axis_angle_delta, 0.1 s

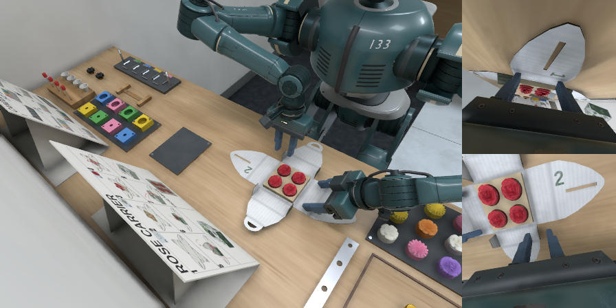R 337 -46 40, 14 1 -99, 3 -100 0, 30. L 405 93 16, 3 -72 -70, 100 4 0, 71. Base. Camera 806 226 659, -45 -47 -76, -64 76 -9

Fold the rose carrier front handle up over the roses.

right position: 0.0 0.2 -1.6; rotation: -0.01 0.08 -1.00 0.9; gripper: 1.5
left position: -0.1 0.0 -1.1; rotation: 0.87 0.48 -0.12 1.0
